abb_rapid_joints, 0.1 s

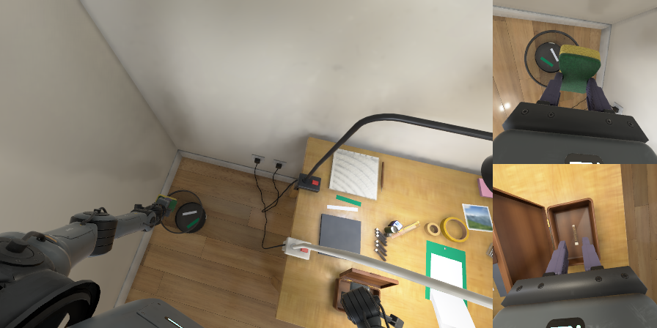R joints -27 38 -17 115 -16 -83 -54, 252 -349 831, 9 -37 -93, -97 -23 0, 29. L joints 4 27 -69 27 8 -11 -16, 218 475 548, 30 26 -92, 95 5 32, 47. Torso joints 639. Base. Camera 209 26 1667, 32 17 -93, 47 -88 0
T_ROB_R: MoveAbsJ [-27.1,37.6,-17.3,115.5,-16.0,-83.1,-54.2], vmax, fine, tool0;
T_ROB_R: g_MoveTo 29.4;
T_ROB_L: MoveAbsJ [3.9,27.4,-68.8,27.0,8.5,-10.7,-15.6], vmax, fine, tool0;
T_ROB_L: g_MoveTo 46.9;
Set_torso [639.4];
Set_base [0.0,0.0,0.0];

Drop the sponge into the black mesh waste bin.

T_ROB_R: MoveAbsJ [-24.7,39.3,-20.7,110.4,-14.8,-79.0,-52.6], vmax, fine, tool0;
T_ROB_R: g_MoveTo 26.4;
T_ROB_L: g_MoveTo 81.2;
Set_base [0.0,-0.2,0.0];
